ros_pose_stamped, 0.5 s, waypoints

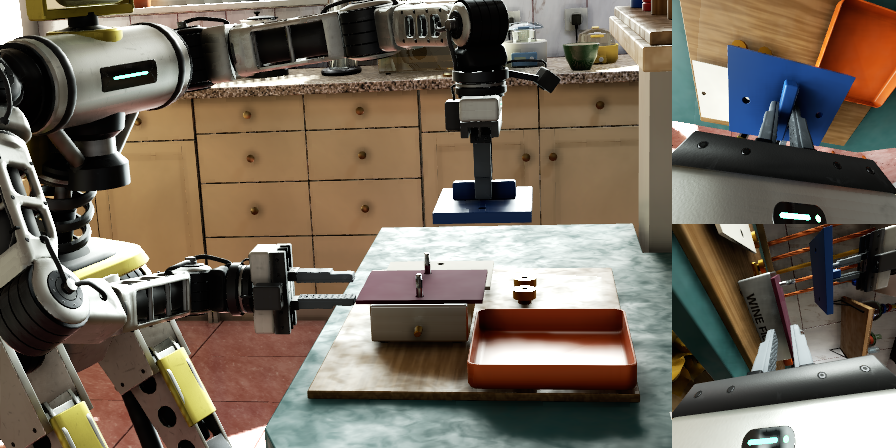R 414 20 60, 95 31 0, 0 0 100, 20. L 573 114 182, 0 0 -100, 31 -95 0, 16. Base. Camera 1087 -1208 469, -47 85 -22, 88 47 -6
right_pose: {position: {x: 0.4143, y: 0.0195, z: 0.0603}, orientation: {x: 0.416, y: 0.572, z: 0.573, w: 0.414}}
right_gripper: {position: 0.0200}
left_pose: {position: {x: 0.5731, y: 0.1135, z: 0.1816}, orientation: {x: -0.988, y: -0.156, z: 0.000, w: 0.001}}
left_gripper: {position: 0.0155}
base: {forward: 0.0000, left: 0.0000, turn_left: 0.000}

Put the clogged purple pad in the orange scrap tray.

right_pose: {position: {x: 0.4391, y: 0.0272, z: 0.0617}, orientation: {x: 0.415, y: 0.572, z: 0.573, w: 0.414}}
left_pose: {position: {x: 0.5729, y: 0.1134, z: 0.1827}, orientation: {x: -0.988, y: -0.156, z: 0.000, w: 0.001}}
left_gripper: {position: 0.0000}
base: {forward: 0.0001, left: 0.0000, turn_left: 0.000}
